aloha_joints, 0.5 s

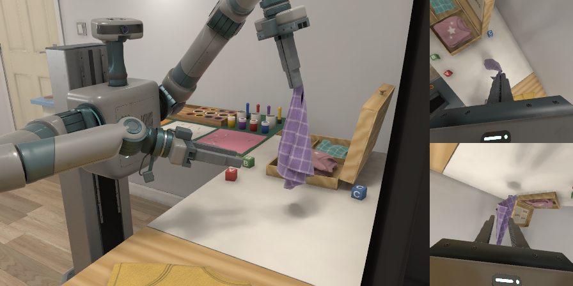R joints 106 68 -96 139 -130 32 55, 571 -143 204, 67 68 -31, -71 70 0, 40. L joints 138 -4 -116 48 -52 96 111, 674 -25 382, 28 9 -96, 88 -41 22, 2. Torso joints 465. Base. Camera 980 -897 549, -49 80 -33, 85 52 -1
[2.405, -0.075, -2.023, 0.840, -0.914, 1.676, 1.940, 0.01, 1.852, 1.181, -1.667, 2.427, -2.271, 0.562, 0.960, 0.31, 0.465, 0.000, 0.000, 0.000]

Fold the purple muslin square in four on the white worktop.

[2.403, -0.054, -2.044, 0.850, -0.855, 1.652, 2.212, 0.00, 1.852, 1.181, -1.667, 2.427, -2.271, 0.562, 0.960, 0.31, 0.465, 0.000, 0.000, 0.000]
